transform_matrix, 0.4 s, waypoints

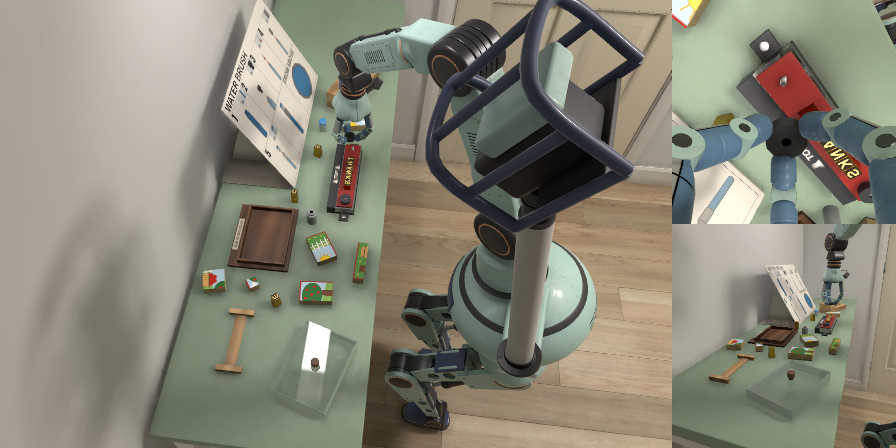R 379 -229 102, 4 -1 -100, -55 84 -3, 22, tips 0 -17 146, 17 10 146, -17 10 146. Base. Camera 90 792 1243, 17 -54 -82, -95 -30 0
matrix: -0.835 -0.549 0.039 0.379 -0.549 0.835 -0.013 -0.229 -0.026 -0.032 -0.999 0.102; gripper: 0.022; thumb: 0.000 -0.017 0.146; index: 0.017 0.010 0.146; middle: -0.017 0.010 0.146
base: 0.000 0.000 0.000

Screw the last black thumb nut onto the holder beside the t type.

matrix: -0.807 -0.590 -0.001 0.374 -0.590 0.807 -0.001 -0.249 0.002 -0.001 -1.000 0.063; gripper: 0.007; thumb: 0.000 -0.010 0.143; index: 0.006 0.004 0.141; middle: -0.008 0.005 0.142
